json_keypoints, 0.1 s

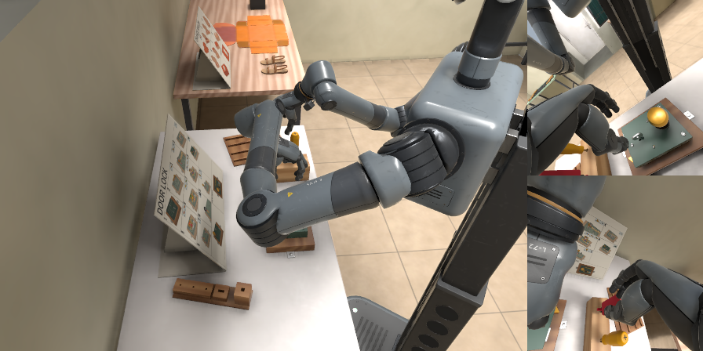R 513 -54 274, 1 1 -100, 98 18 1, 24, tips 17 26 124, 25 67 125, 6 67 125, -13 40 67. L 428 53 204, 2 0 -100, 79 62 2, 50, tips 16 -14 124, 27 -80 125, 6 -80 124, -13 -40 66. Base. Camera 22 803 1005, 40 -61 -69, -84 -54 -1
{"right": {"points": [512.4, -55.3, 394.2, 491.3, -58.2, 274.1, 534.8, -50.1, 274.4], "thumb": [16.9, 26.4, 123.9], "index": [25.4, 67.5, 125.1], "middle": [5.6, 66.9, 124.8], "ring": [-13.1, 39.9, 66.6]}, "left": {"points": [424.9, 52.9, 323.6, 455.2, 74.5, 204.3, 400.5, 31.4, 202.9], "thumb": [16.4, -13.8, 123.7], "index": [26.6, -79.9, 124.7], "middle": [5.6, -80.1, 124.3], "ring": [-13.1, -40.2, 66.5]}, "base": [0.0, 0.0, 0.000]}

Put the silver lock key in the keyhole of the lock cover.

{"done": true}
